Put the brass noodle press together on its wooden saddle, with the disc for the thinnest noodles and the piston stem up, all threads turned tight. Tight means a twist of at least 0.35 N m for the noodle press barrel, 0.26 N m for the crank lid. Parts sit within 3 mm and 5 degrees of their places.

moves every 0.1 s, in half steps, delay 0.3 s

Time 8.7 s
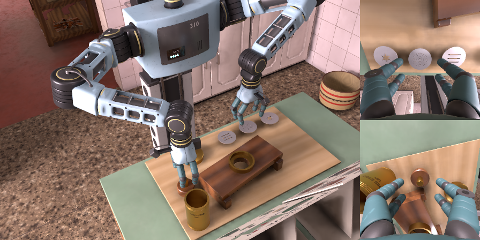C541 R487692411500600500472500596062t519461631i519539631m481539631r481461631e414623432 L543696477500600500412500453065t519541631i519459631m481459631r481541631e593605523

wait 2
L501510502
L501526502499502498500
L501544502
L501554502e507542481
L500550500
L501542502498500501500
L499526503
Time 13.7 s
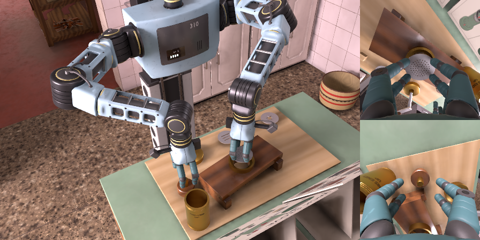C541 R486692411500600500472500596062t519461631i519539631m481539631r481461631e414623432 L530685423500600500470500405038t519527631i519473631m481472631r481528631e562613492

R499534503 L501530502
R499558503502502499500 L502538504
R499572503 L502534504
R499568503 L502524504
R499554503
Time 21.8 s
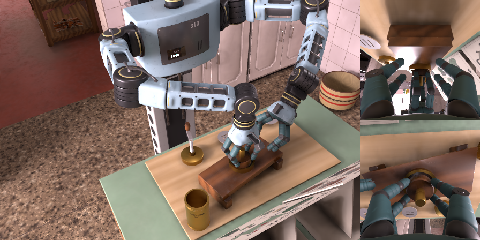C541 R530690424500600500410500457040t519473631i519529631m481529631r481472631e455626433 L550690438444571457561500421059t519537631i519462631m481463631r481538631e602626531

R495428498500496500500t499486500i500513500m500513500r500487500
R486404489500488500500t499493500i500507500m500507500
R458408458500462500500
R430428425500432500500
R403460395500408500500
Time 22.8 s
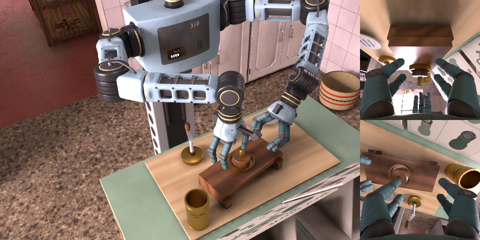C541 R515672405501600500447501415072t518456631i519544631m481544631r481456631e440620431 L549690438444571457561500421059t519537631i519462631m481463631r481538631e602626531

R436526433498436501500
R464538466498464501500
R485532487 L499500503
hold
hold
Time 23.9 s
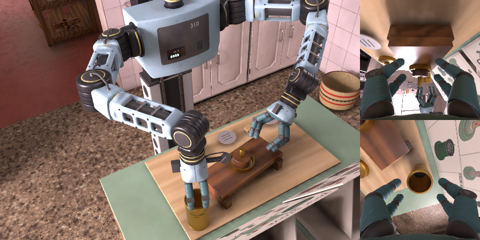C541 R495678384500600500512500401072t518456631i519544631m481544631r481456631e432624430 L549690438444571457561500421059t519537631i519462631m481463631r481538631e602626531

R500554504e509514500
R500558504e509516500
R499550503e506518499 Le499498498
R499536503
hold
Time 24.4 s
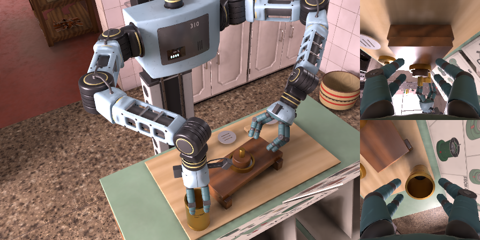C541 R495685384499600501512501401072t518456631i519544631m481544631r481456631e433626429 L549690438444571457561500421059t519537631i519462631m481463631r481538631e602626531

hold
hold
hold
hold
hold
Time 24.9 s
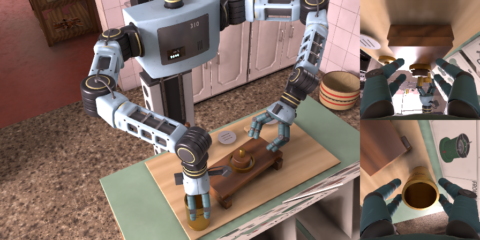C541 R495690384500600500512501401072t518456631i519544631m481544631r481456631e434628429 L549690438444571457561500421059t519537631i519462631m481463631r481538631e602626531

hold
R499498503
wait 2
Rt500505500i500496500m500495500r500505500
hold
Rt500505500i500496500m500495500r500505500
Rt500505500i500496500m500495500r500505500
Rt500505500i500495500m500495500r500505500
Rt500505500m500495500r500505500
Rt500505500i500495500m500499500r500505500
Rt500505500i500495500r500505500
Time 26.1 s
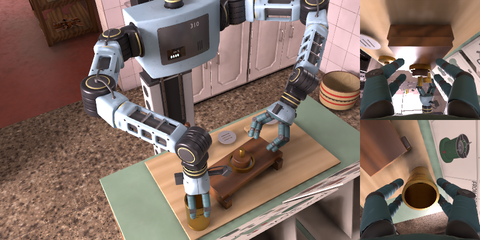C541 R495690384500600500512501401061t518462631i519539631m481539631r481462631e434628429 L549690438444571457561500421059t519537631i519462631m481463631r481538631e602626531

Rt501500500i500495500r500500499
Rt500503499i500494499m500493499r500506499
Rt500512498i500481496m500479497r500519496
Rt500521495i500470491m500468492r500531491
R499488503t500522494i500467489m500466490r500535489
R499468503
R499436503m500466490
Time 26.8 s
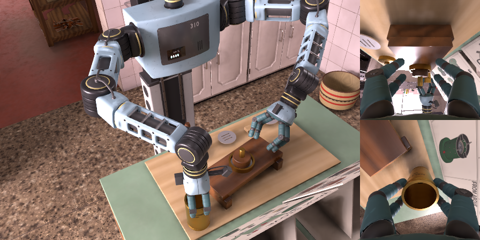C541 R495690384500600500512501401049t519468631i519533631m481536631r481466631e434628429 L549690438444571457561500421059t519537631i519462631m481463631r481538631e602626531

R499402503
R502370508500498500500
R509354515500492500500
R528358536500474500500
R555378565500450500500
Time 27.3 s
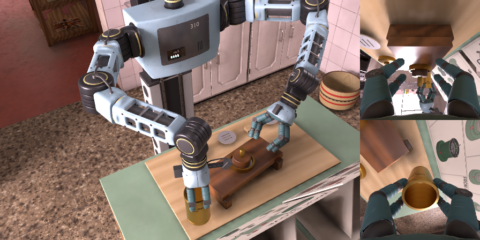C541 R495677384500600501512501401048t519469630i519533631m481535631r481467631e433623430 L549690438444571457561500421059t519537631i519462631m481463631r481538631e602626531

R582410594500424500500
R602446618500406500500
R612472631500396500500
R616488635500390500500
R609504630500396500500e579496518
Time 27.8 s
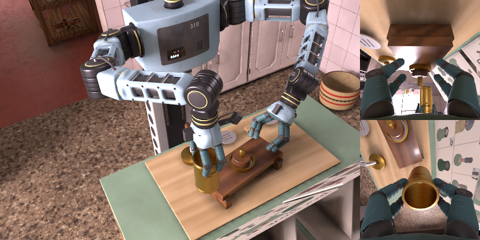C541 R507655397500600500548500412048t519469630i519533631m481535631r481467631e440614432 L549690438444571457561500421059t519537631i519462631m481463631r481538631e602626531

R595524614502408499500e570508518
R568542585502432499500e554516512
R539552550e531522505
R515544522
R502528508501494497500
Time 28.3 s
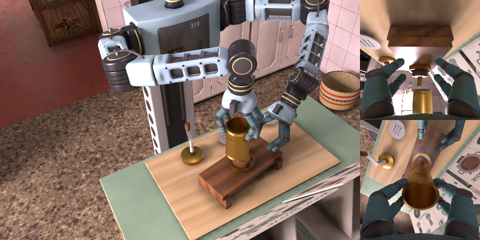C541 R529658421499600500593501462048t519469630i519533631m481535631r481467631e454614435 L550690439444571457561500421059t519537631i519462631m481463631r481538631e602626531

hold
hold
hold
hold
R496510502498500501500
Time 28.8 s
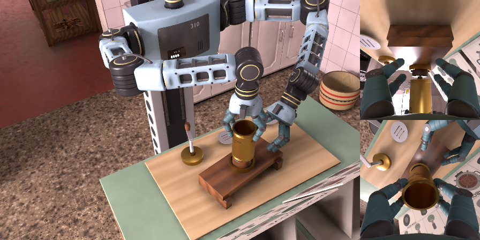C541 R531664424500600501595500470048t519469630i519533631m481535631r481467631e455617434 L549690438444571457561500421059t519537631i519462631m481463631r481538631e602626531

R495524503496500502500
R493532503
R495532504
R495526504
R497520504i501467490m501466490r501533490
R496510502i501467490m501466490r501533490
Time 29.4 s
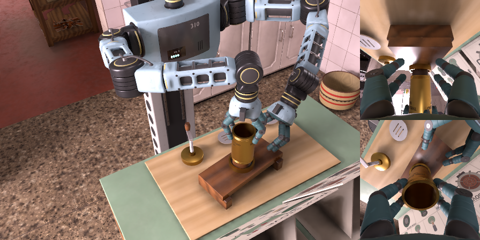C541 R531668424499600499595500470047t519469630i519533631m481535631r481467631e455619434 L550690438444571457561500421059t519537631i519462631m481463631r481538631e602626531

Ri501467490m501466490r501533490
Ri501468490m501466490r501533490
Ri501468489m501466489r501533489
Ri501468489m501466489r501533489
Ri501468490m501466490r501533490
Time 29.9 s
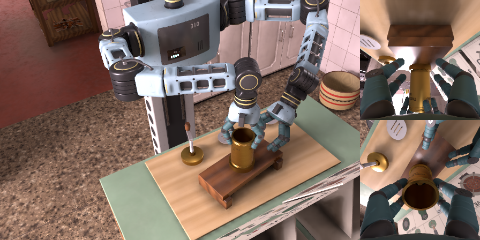C541 R530672424499600499595500470047t519469630i519533631m481535631r481467631e454620434 L549690439444571457561500421059t519537631i519462631m481463631r481538631e602626531

R498498501500528500500i502468490m502466490r502533490
R499498503500574500500i502468490m502466490r502533490
R499498503500618500500i502468489m502466489r502533489
R501498502500642500500i502468489m502466489r502533489
R500498500500652500500i502468489m502466489r502533489
R500498500498654501500i502468489m502466489r502533489
R500498500498654501500i502468489m502466489r502533489
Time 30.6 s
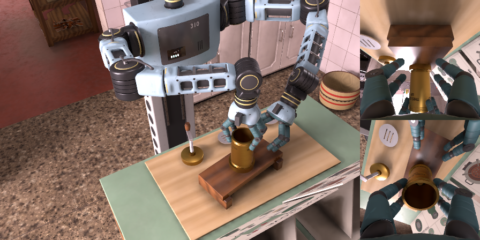C541 R531672424499600499574500433047t519469630i519533631m481535631r481467631e455620434 L549690438444571457561500421059t519537631i519462631m481463631r481538631e602626531

R498498501500656500500i502468489m502466489r502533489e504492503
R498498501499656498500i502468489m502466490r502533489
R498498501499656498500i502468489m502466490r502533489
R498498501500656500500i502468489m502466489r502533489
R498498501500656500500i502467489m502466490r502533489e502488504
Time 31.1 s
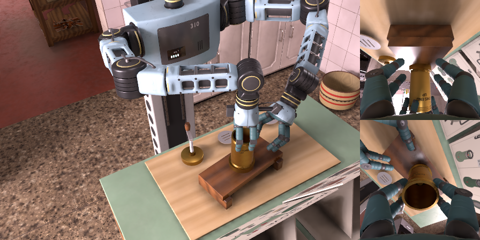C541 R531672424498600501474500403047t519469630i519533631m481535631r481467631e456618434 L549690438444571457561500421059t519537631i519462631m481463631r481538631e602626531

R496498502500656500500i502468489m502466490r502533489
R496498502500656500500i502467489m502466490r502533489
R496498502500656500500i502468489m502466489r502533489
R496498502500656500500i502468489m502466489r502533489
R496498502500654500500i502468489m502466489r502533489
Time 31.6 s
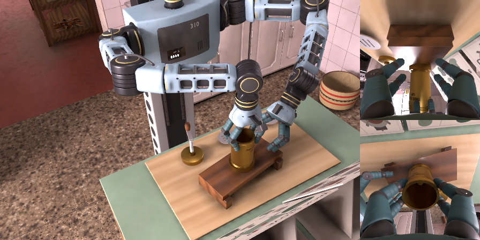C541 R531672423500600502402500480047t519469630i519533631m481535631r481467631e455616435 L549690438444571457561500421059t519537631i519462631m481463631r481538631e602626531

R497498504500654500500i502468489m502466489r502533489
R497498504500656500500i502467489m502466489r502533489e500482504
R497498504500656500500i502468489m502466489r502533489
R497498504500656500500i502468489m502466489r502533489
R497498504500656500500i502468489m502466489r502533489
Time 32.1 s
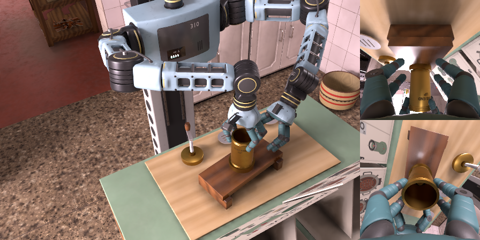C541 R530672423501600501438500579047t519469630i519533631m481535631r481467631e454614435 L549690438444571457561500421059t519537631i519462631m481463631r481538631e602626531

R497498504500656500500t499520495i503468489m503466489r503533489
R500498504500656500500i503468489m503466489r503533489
R500498504500656500500i503468489m503466489r503533489e512478512
R500498504500656500500i503468489m503466489r503533489
R499498503500628500500i503468489m503466489r503533489
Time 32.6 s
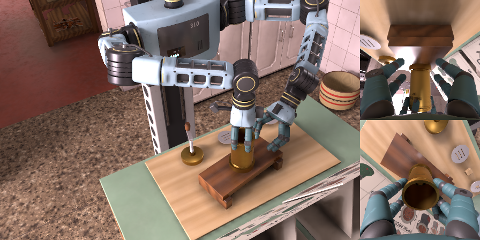C541 R530672424501600499543500590047t519469630i519533631m481535631r481467631e454610436 L549690439444571457561500421059t519537631i519462631m481463631r481538631e602626531

R499498503500582500500i503468489m503466489r503533489
Ri503468489m503466489r503533489
Ri503468489m503466489r503533489
Ri503468489m503466489r503533489
Ri503468489m503466489r503533489
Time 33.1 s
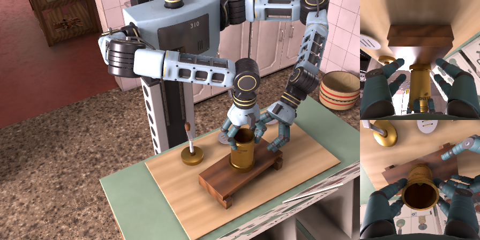C541 R530672424500600499597500524047t519469630i519533631m481535631r481467631e455606438 L549690439444571457561500421059t519537631i519462631m481463631r481538631e602626531

R498500501t499515496i502475493m502474493r502526493
Rt500505499i501491499m501491499r501509499
Rt500499500i500501500m500501500r500499500
Rt500497500i500503500m500503500r500497500
R498500501500490500500t500496500i500505500m500505500r500495500
R498500501500452500500t500493500i500506500m500505500r500495500
R498500501500410500500t499493501
R498498501500376500500t499496501i500502500m500499500r500498500
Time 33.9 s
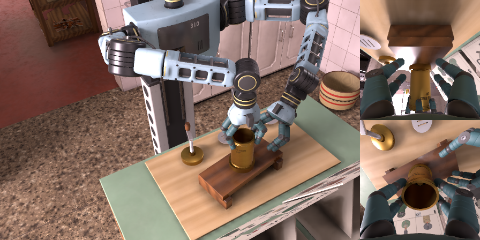C541 R530672424500600499598500522053t519466630i519535631m481538631r481464631e455606438 L549690439444571457561500421059t519537631i519462631m481463631r481538631e602626531

R498498501500360500500m500498500
R496498502500354500500t500501500
R497498499500354500500
R498500501500352500500
R498500501500352500500
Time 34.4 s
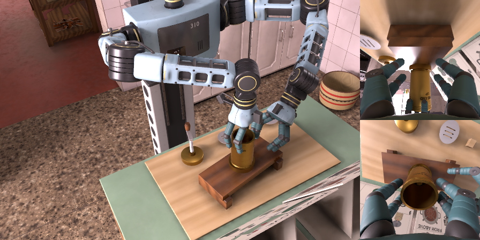C541 R530672424501600499551500586064t518460631i519540631m481540631r481460631e454610436 L549690439444571457561500421059t519537631i519462631m481463631r481538631e602626531

R498500501500352500500
R498498501500352500500e504512498
R498498501500352500500
R498498501500352500500
R498498501500352500500
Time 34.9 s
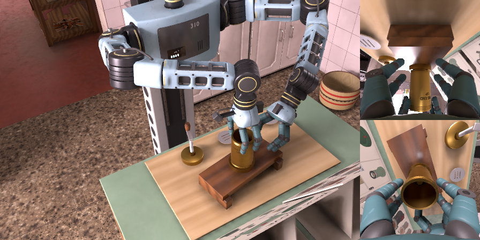C541 R531673424501600501451500587063t519460631i519540631m481539631r481460631e454614435 L549690439444571457561500421059t519537631i519462631m481463631r481538631e602626531

R496500502500352500500
R496500502502352499500
R496500502500352500500
R498498501500352500500
R499498503500352500500
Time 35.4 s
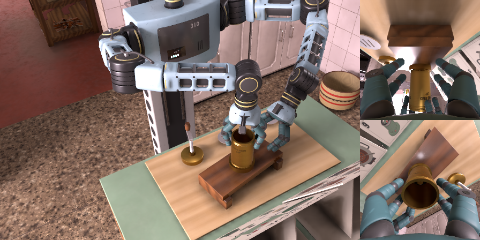C541 R531672424500600501400500501063t519460631i519540631m481539631r481460631e455616435 L550690439444571457561500421059t519537631i519462631m481463631r481538631e602626531

R498498501500352500500
R498500501502352499500
R496500502502352499500e500504500
R496500502500352500500
R496498502500352500500
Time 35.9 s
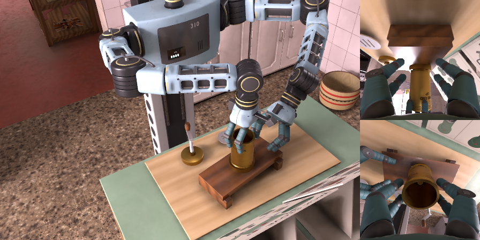C541 R531672424498600501450500413063t519460631i519540631m481539631r481460631e455619434 L550690439444571457561500421059t519537631i519462631m481463631r481538631e602626531

R498498501500352500500
R498498501500352500500
R498500501500352500500
R497500504500352500500
R497500504500360500500
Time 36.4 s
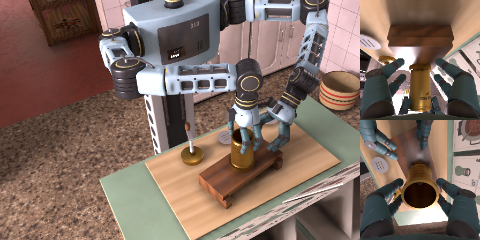C541 R531672424499600499551500414063t519460631i519540631m481539631r481460631e455620434 L549690439444571457561500421059t519537631i519462631m481463631r481538631e602626531

R496498502500400500500
R496498502500444500500
hold
hold
hold
